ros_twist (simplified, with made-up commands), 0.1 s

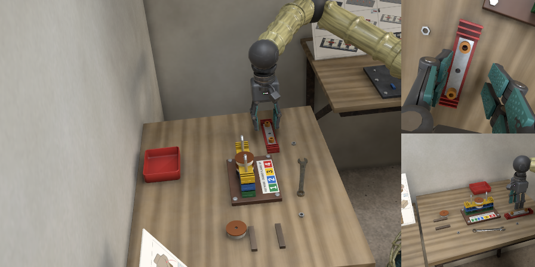R 625 -302 80, 1 1 -100, 98 -22 1, 52. Camera 1057 947 951, -14 -81 -56, -96 24 -11

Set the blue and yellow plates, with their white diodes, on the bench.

twist: {linear: {x: 0.135, y: 0.138, z: 0.172}, angular: {x: 0.00, y: 0.00, z: 0.00}}
gripper: {position: 0.052}
